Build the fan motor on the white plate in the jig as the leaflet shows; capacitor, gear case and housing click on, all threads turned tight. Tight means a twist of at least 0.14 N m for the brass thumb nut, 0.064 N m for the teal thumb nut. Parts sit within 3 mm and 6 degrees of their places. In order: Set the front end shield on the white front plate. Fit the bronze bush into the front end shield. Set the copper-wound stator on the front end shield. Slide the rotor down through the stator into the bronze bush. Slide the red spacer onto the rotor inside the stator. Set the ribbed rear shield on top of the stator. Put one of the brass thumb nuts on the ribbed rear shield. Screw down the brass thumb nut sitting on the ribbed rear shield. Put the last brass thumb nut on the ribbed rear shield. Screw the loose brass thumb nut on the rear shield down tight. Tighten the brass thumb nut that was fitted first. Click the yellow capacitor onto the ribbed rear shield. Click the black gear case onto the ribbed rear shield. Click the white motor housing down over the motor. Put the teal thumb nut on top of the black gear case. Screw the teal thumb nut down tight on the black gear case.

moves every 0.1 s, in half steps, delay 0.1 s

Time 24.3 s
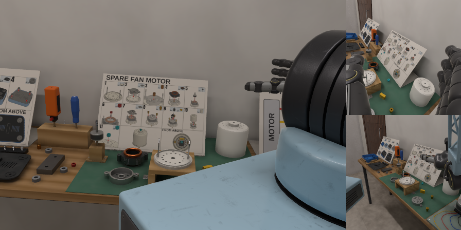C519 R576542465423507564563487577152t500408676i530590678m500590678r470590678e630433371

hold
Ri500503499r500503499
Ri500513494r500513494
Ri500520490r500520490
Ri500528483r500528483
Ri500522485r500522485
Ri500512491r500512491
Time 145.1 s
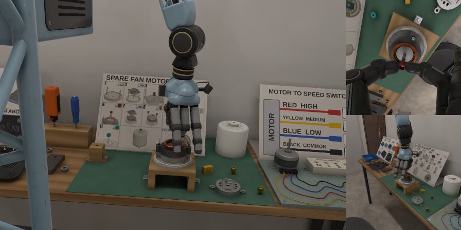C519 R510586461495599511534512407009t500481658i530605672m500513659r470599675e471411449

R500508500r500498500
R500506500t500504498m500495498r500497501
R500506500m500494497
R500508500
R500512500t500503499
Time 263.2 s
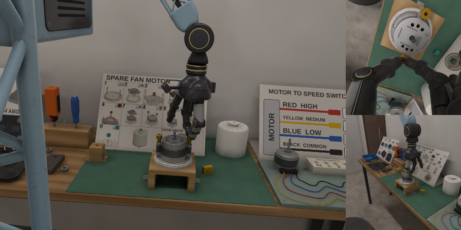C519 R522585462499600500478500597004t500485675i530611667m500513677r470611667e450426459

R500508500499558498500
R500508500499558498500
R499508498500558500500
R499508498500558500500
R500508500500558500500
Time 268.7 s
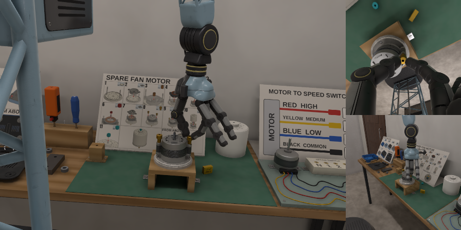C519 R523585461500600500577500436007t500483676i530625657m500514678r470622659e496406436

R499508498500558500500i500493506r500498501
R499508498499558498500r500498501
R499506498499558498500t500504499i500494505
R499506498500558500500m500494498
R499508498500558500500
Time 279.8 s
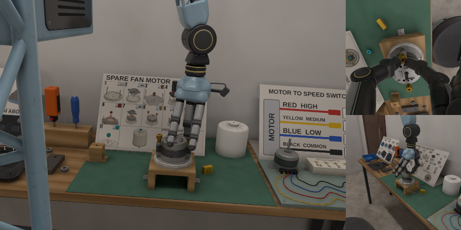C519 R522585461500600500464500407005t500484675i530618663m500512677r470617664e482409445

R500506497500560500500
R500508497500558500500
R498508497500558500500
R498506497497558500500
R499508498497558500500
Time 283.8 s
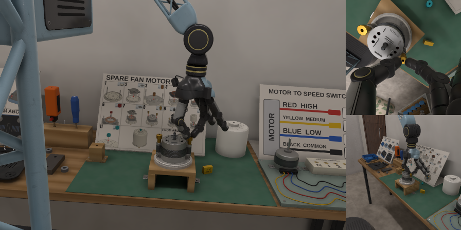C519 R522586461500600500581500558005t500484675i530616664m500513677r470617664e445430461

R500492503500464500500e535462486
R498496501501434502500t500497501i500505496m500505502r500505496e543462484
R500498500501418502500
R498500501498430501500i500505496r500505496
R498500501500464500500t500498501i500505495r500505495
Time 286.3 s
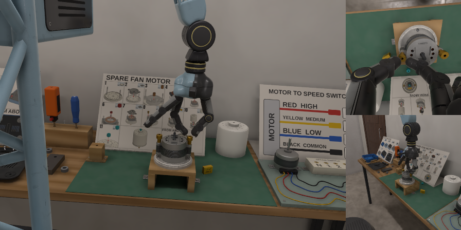C519 R522583462500600500400500502008t500483676i530625657m500515678r470622659e479408445

R499500498500398503500
R500500500501390502500
R502500499501390502500
R499500498501390502500e548490471
R500500500501392502500
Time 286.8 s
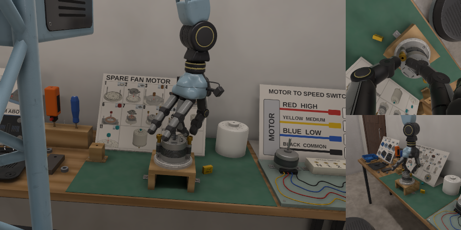C519 R522583461500600500441500419008t500483676i530625657m500515678r470624657e491405438

R502500499501402502500
R500500500500412500500
R498500501500418500500
R500498500500420500500
R502498499501420502500
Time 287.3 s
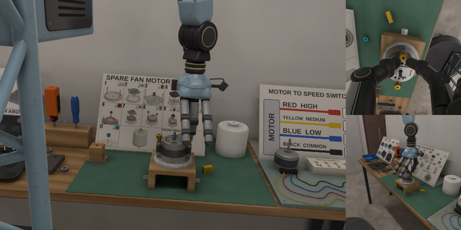C519 R522583461500600500523500403008t500483676i530625657m500515678r470625657e497404435

R502500499500418503500
R501500502498418501500
R501500502500422500500
R498500501500450500500
R499500498500480500500
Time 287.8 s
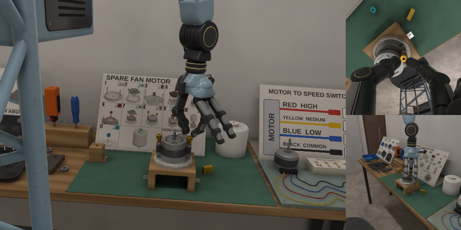C519 R522583461500600500582500443008t500483676i530625657m500515678r470625657e497405435

R500500500
hold
Rt500501500m500499500
R500510497t500502499i500499501m500497499r500500501
R500520497500504500500t500507497i500495504m500489496r500495504
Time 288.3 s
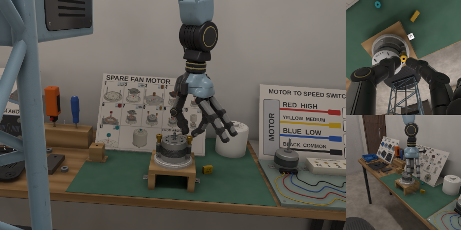C519 R522584461500600500584500446007t500484676i530625657m500514678r470625657e497405435

R502520499500522500500t500501500i500500501m500499500r500499500
R500514500500542500500t500503499i500498502m500495499r500499501
R498510501500556500500i500497503r500502498
R500508500500558500500i500495504r500501499
R500508500500558500500
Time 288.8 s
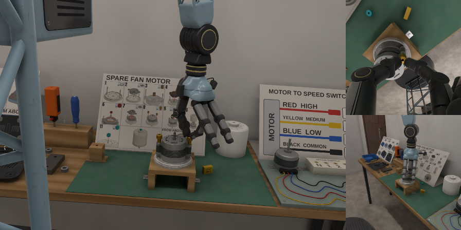C519 R523585461500600500559500419003t500485675i530620661m500511676r470620661e495407437

R497508500500558500500i500497502r500497503
R498506501499558498500i500498502r500496503
R498506501499558498500
R500508500500558500500r500499500
R500508500500558500500i500499500r500499501
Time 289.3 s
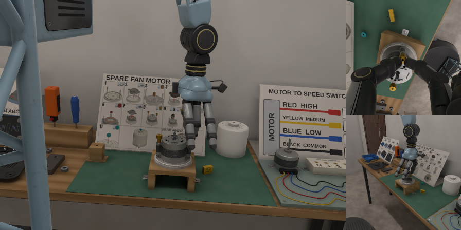C519 R522585461500600500511500401003t500485675i530617664m500511676r470616664e489407441

R500506500500558500500i500501499
R500506500499558498500i500500499
R500508500499558498500i500499501
R500508500499558498500r500500499
R500506500499558498500
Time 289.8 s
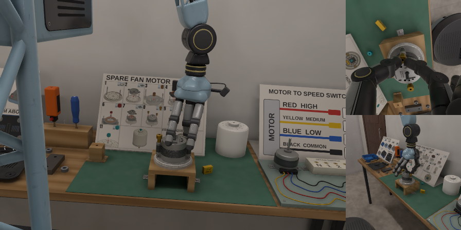C519 R522585461500600500459500409003t500485675i530616664m500511676r470615665e481409445

R500508500500558500500r500499500
R500508500500558500500
R502506499499558498500r500499501
R500506500499558498500
R500508500499558498500
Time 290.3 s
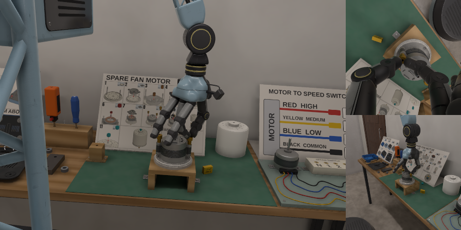C519 R522585461500600500419500442002t500485675i530615665m500511676r470615665e473412449

R502508499500558500500
R500506500500558500500
R500506500499558498500
R500508500499558498500
R500508500500558500500
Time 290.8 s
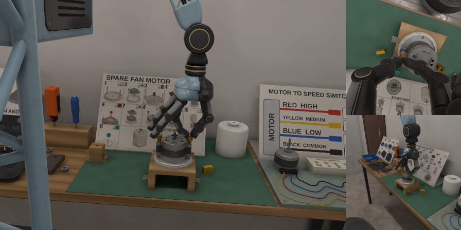C519 R522585461500600500401500486002t500486675i530615665m500511676r470614665e466415452

R500506500500558500500i500499500
R502506499499558498500r500499501
R500508500499558498500i500499500
R500508500500558500500
R503506500500558500500
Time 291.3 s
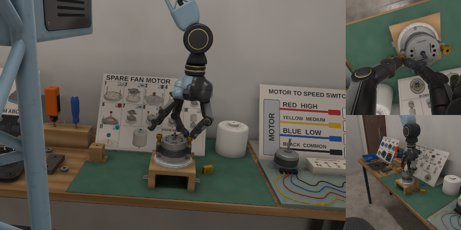C519 R522585461500600500409500542001t500486674i530613665m500511676r470614666e458420456

R503506500500558500500
R502508499499558498500
R502508499499558498500i500499501r500499501
R502506499499558498500
R502506499500558500500
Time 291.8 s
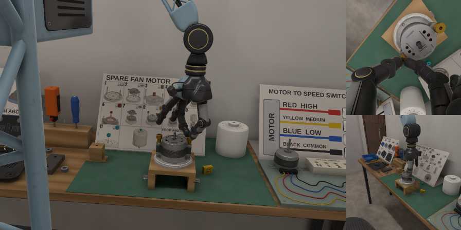C519 R522585462500600500443500582001t500486674i530613666m500511676r470613666e453423458

R502508499500558500500
R502508499500558500500
R502506499499558498500
R502508499499560498500
R502508499499560498500
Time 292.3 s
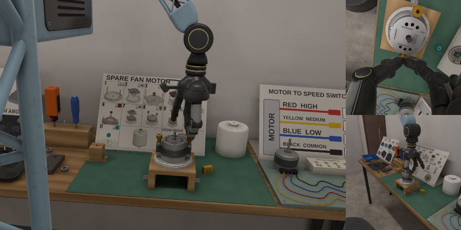C519 R522585462500600500492500600001t500486674i530612666m500511676r470613667e449427459

R502506499500558500500
R503506498500558500500
R503508498500558500500
R502508499499558498500
R500508497499558498500
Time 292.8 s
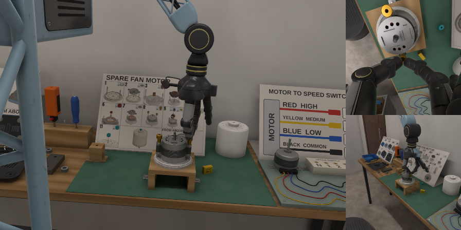C519 R522585462500600500544500590001t500486674i530612666m500511676r470613667e447429460

R500506497500558500500
R500508497500558500500
R500508497500556500500
R500506497499538498500i500499501
R500508497499516498500
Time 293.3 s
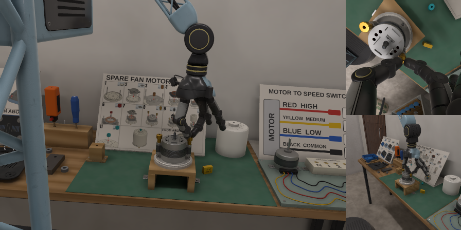C519 R522585462500600500580500560001t500486674i530612666m500511676r470613667e445431461

R500508497500504500500t500503499i500498501m500495498r500499500
Rt500504499i500497502m500494498r500498501
R500500500i500497502m500493498r500498501
R500496500t500503499i500501499m500495498r500502499
R500494500500498500500t500499501i500509494m500500501r500508494
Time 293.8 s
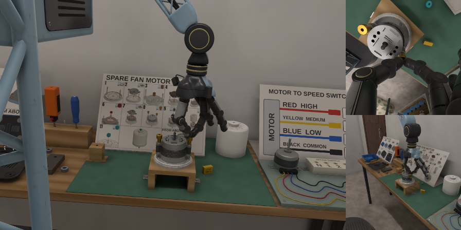C519 R523585462500600500581500559000t500488674i530609669m500509676r470611667e445431461

R499494498500472500500t500495502i500514490m500505502r500513490e527468489
R497496500500438500500i500513490m500506502r500511491e543458484
R500498500501418502500
R500500500500414500500
R498500501500416500500
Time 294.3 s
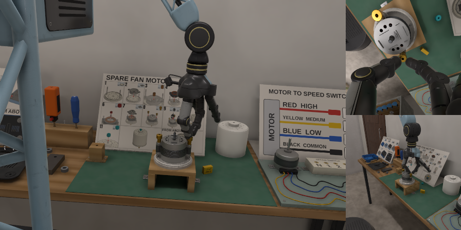C519 R523584461500600500540500592008t500484676i530624658m500515678r470624657e452424458

R498498501498416501500
R500500500500416503500
R500500500501416502500e527480489
R499500498500414500500
R499500498500414500500e530478487
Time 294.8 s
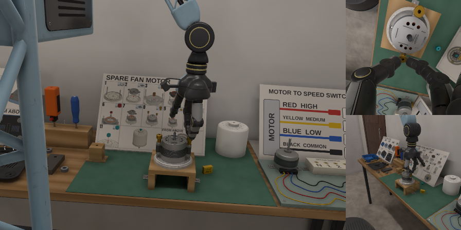C519 R522584462500600500464500593008t500483676i530624658m500515678r470624657e457420456

R497500500500412500500
R500500500501410502500
R499500498501410502500
R499500498500408500500e541478481
R499500498498406501500
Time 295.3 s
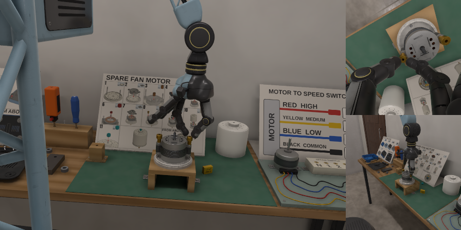C519 R522584461500600500407500536008t500483676i530624658m500515678r470624657e467414452

R500500500500406503500
R500500500501404502500e552478473
R499500498501402502500
R500498497501410502500
R500498500501422502500
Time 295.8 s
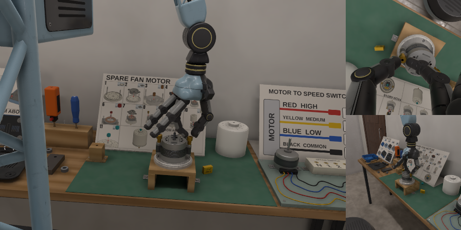C519 R522584461500600500413500451008t500483676i530624658m500515678r470624657e479409445

R500500500500428500500
R499502498500418500500
R500500500501400502500
R502500499501390502500
R502498499501386502500
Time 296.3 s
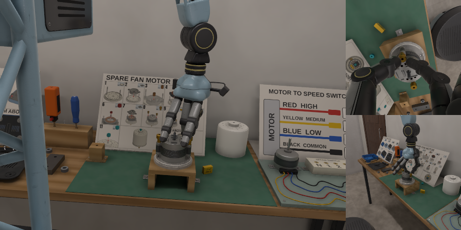C519 R522584461500600500479500402008t500483676i530624658m500515678r470624657e489406440

R500500500501386502500
R500500500501388502500
R500500500501396502500
R500500500500408500500
R501500502500422500500
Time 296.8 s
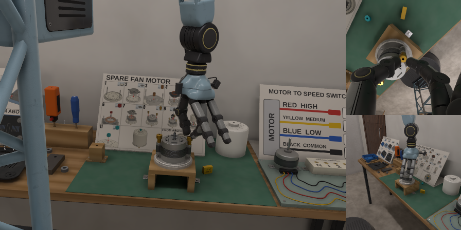C519 R523584461500600500570500428008t500483676i530624658m500515678r470624657e498405434

R498500501498450501500
hold
hold
R500500500
Rt500501500m500498500
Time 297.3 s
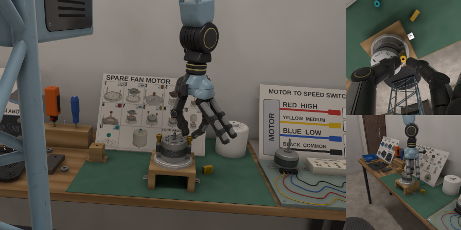C519 R523584461500600499584500445008t500483676i530624658m500515678r470624657e497405435

R500508500t500503499i500501499m500495498r500499501
R498514501501502502500t500501500m500499500r500501500
R497514500500520500500
R499512498500544500500
R499508498500556500500t500504499i500500499m500493498r500497502
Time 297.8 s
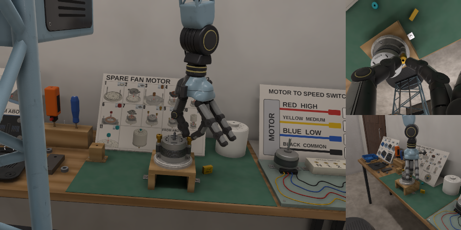C519 R522586461500600500575500433007t500484675i530623659m500514678r470625657e497407436

R500506500500558500500i500498501r500497503
R500508500499558498500i500498502r500497503
R499508498499558498500r500499501
R499506498499558498500i500501499m500495498
R500506500500558500500r500499501
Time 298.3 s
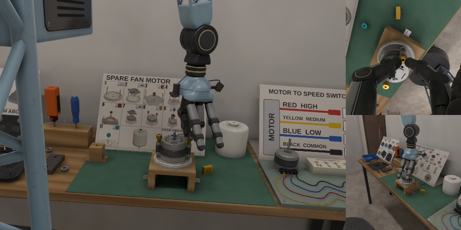C519 R522585461500600500531500405004t500485675i530619662m500512677r470620662e491407439

R502508499499558498500
R500508500499560498500i500501499r500499501
R499506498499560498500
R500506497500558500500
R500506497500558500500
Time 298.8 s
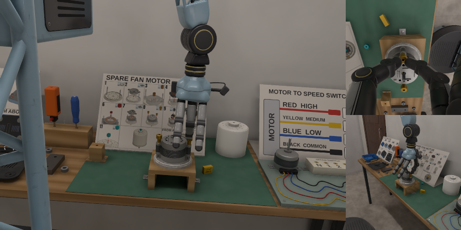C519 R522585461500600501479500402004t500485675i530614666m500512677r470619662e485408443

R500508497499558498500i500504497
R499508498497558500500
R499506498497558500500
R500508497499558498500
R500508497499558498500
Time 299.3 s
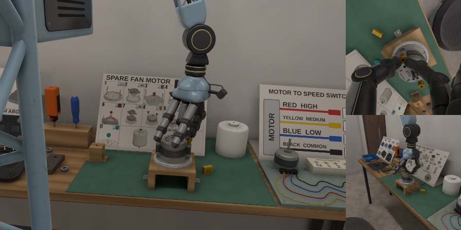C519 R522585461500600500432500426004t500485675i530618663m500512676r470618663e476411448

R499506498500558500500
R499508498500558500500
R499508498498558501500
R499506498497558500500
R499508498499558498500
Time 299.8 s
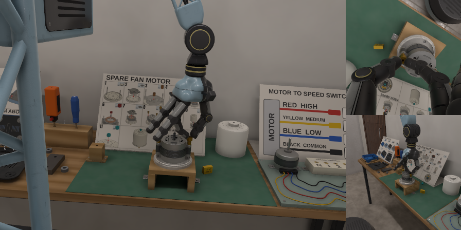C519 R522585461500600500405500470004t500485675i530618663m500512676r470618663e468415452

R499508498499558498500
R499506498500560500500
R499508498500560500500
R499508498500558500500
R499506498500558500500
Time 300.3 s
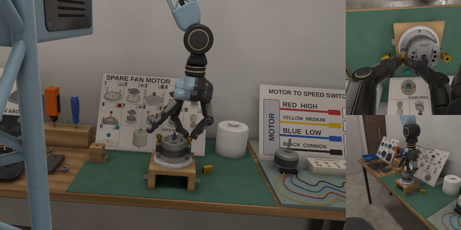C519 R522586461500600500403500523004t500485675i530618663m500512676r470618663e461418455

R500506500498558501500
R500508500498558501500
R500508500500558500500
R500508500499558498500
R500506500499558498500
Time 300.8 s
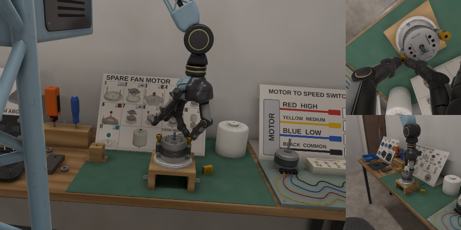C519 R522586462500600500427500569004t500485675i530618663m500512676r470618663e456422457

R500506500500558500500
R500508500500558500500
R500508500500558500500
R500508500500558500500
R500506500500560500500t500504499m500497500
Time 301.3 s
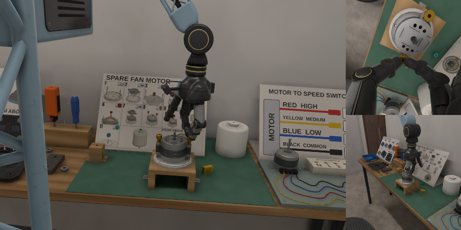C519 R522586462500600500471500596003t500485675i530618663m500512676r470618663e452425459

R500508500500560500500
R500508500500558500500
R500508500499558498500t500503499m500496499
R500508500499558498500t500502499
R500508500500558500500
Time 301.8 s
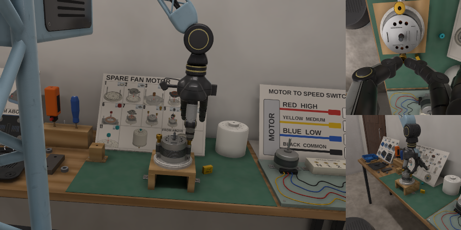C519 R522585462500600500524500597001t500487675i530618663m500511676r470618663e448428460

R500506500500558500500r500499500
R500508500500558500500i500499500r500499501
R500508500500558500500m500496499
R499508498500560500500t500502500i500499501m500495499r500496503
R499508498500558500500t500503499i500493505m500494498r500498502
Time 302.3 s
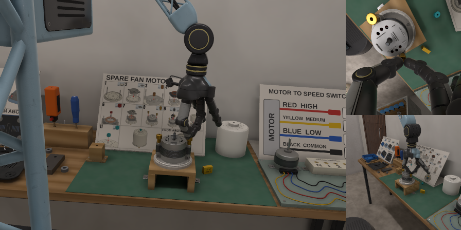C519 R522585462500600500570500572000t500488674i530617663m500510676r470617664e446430461

R499508498500540500500t500504499m500493498r500498502
Ri500496503m500492497r500501499
Rt500504499i500495503m500491497r500499500
Rt500505498i500494504m500490496r500497502
R500500500500498500500r500494504
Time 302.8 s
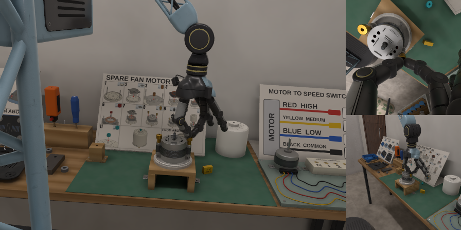C519 R522585462499600500581500559000t500489674i530608670m500510676r470612667e445431461

R500496500500480500500t500501500i500501499m500495498r500498501
R499492498501458502500t500491501i500511492m500506500r500507495
R499492498502436503500t500483502i500514490m500515502r500513490e530470490
R499496498502424503500t500483502i500515489m500517502r500513490e539468488
R502500499501416504500i500510492m500512502r500508493
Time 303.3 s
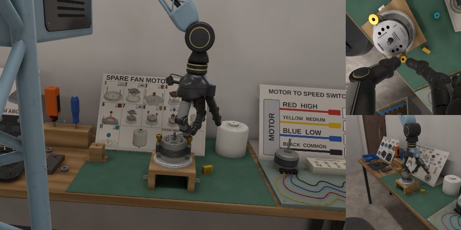C519 R522584461498600501549500587021t500477675i530619662m500521677r470620661e450426459

R501500502501412504500
R498500501501410504500r500501499
R500500500499408506500r500504496
R502500499499406506500
R500500500499404506500r500504496
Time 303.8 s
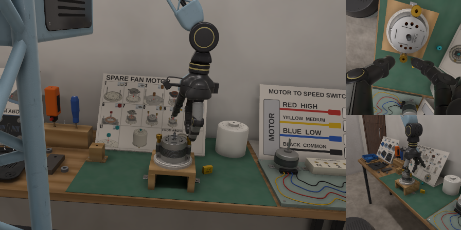C519 R522584461495600498468500595032t500471676i530624657m500526678r470622659e456423458

R498498501498402504500e517486492
R498498501496400505500
R500500500495400504500
R500502500495402504500
R498502501496402501500e508486494
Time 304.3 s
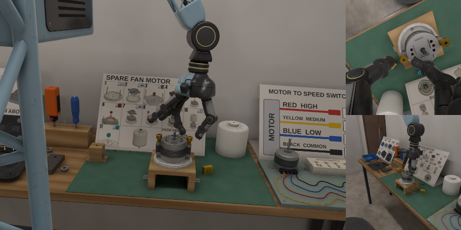C519 R522584461497599490405500532032t500471676i530624657m500526678r470622659e459421456

R498500501496400501500
R497500500496400501500
R497500500496402501500e513478487
R497500500496402498500
R499498498496402498500e525470480
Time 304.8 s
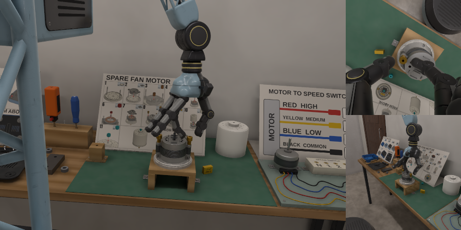C519 R522584461508599489417500444032t500471676i530624657m500526678r470622659e463415453

R496500498496400498500
R497500500498400497500
R498502497499402496500
R498500497500402497500
R498504497500410497500
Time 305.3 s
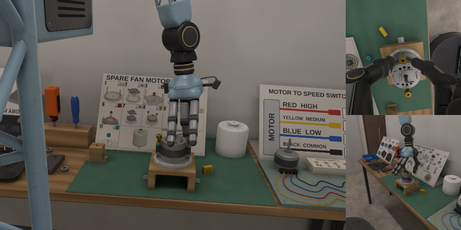C519 R522584461518598499495500400032t500471676i530624657m500526678r470622659e475407446

R499520498502446499500
R497534500500482500500
R498526501
R500510500
hold
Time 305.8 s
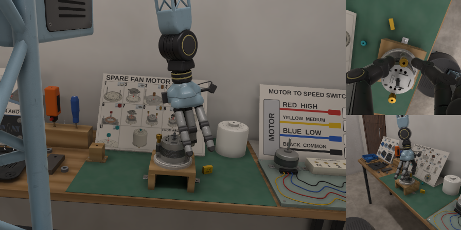C519 R522589461519598503520499402032t500471676i530624657m500526678r470622659e482410445

hold
R503494500
R503488500
R502488499
hold
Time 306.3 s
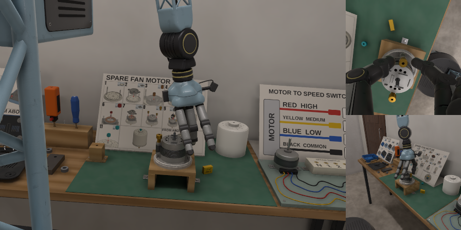C519 R522588461519598503519500402032t500471676i530624657m500526678r470622659e481408444

R500500500
hold
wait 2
Rt500504500m500497500r500503497
Rt500505500m500495500
Rt500505500
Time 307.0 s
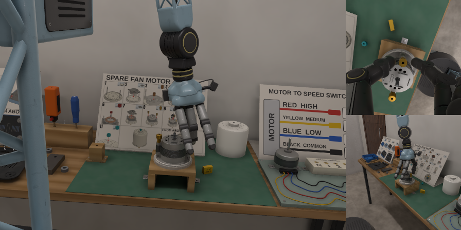C519 R522588461519598503519499402027t500474676i530624657m500524678r470622660e481408444

Rt500505500m500495500r500503497
Rt500505500m500495500
Rt500505500m500495500
Rt500505500m500495500
Rt500500499m500495500
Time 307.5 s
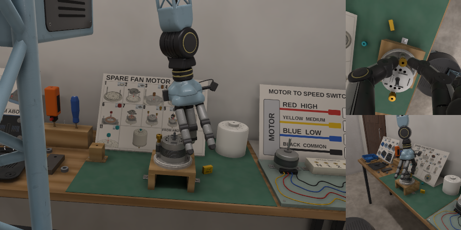C519 R522588461519598503519499402015t500479676i530624657m500517679r470621661e481408444

Rt500506498i500499500m500492497r500503497
Rt500517493i500496503m500475488r500500499
Rt500527487i500493506m500462477r500497503
Rt500529485i500492506m500459475r500494504
Rt500529485i500492506m500459475r500494504
Ri500492506r500493505
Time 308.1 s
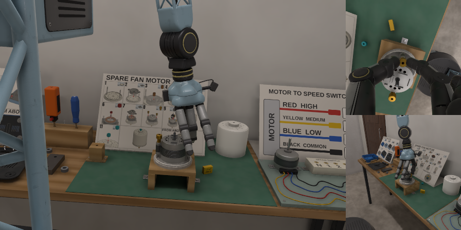C519 R522588461519598503519499402010t500481675i530616664m500515677r470614665e481409444

R500498500500506500500i500492505r500492505
R500498500500520500500i500492505r500492505
R500498500500530500500i500492505r500493504
R500498500502532499500i500492505r500493504e459508519
R500498500502526499500t500528486i500492505r500494503
